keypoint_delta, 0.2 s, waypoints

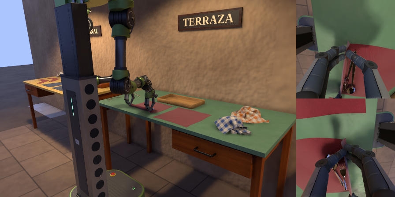R -4 518 1610, -2 100 -2, -73 -3 -68, 0, tips 0 -6 146, 12 5 147, -12 5 147. L -176 518 1783, -2 100 -2, 69 3 73, 0, tips 0 9 146, 12 -7 147, -12 -6 147. Base. Camera 1355, -1 26 96, 100 4 0

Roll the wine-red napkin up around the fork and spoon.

R515494514490500492490498492t500521488i500485492m500485492 L512493514495500494489497487t500479489i500517492m500517492 B500500500
